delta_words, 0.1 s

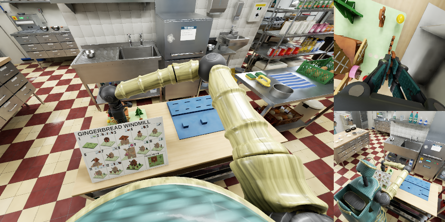R -273 589 469, 1 100 -1, 31 -1 -95, 7. Base. Head -8 45. Camera 1565, 0 71 70, 100 0 0

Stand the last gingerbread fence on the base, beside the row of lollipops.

R left 42 down 20 near 18 tipaway 0 close 7 B500500500 E500500
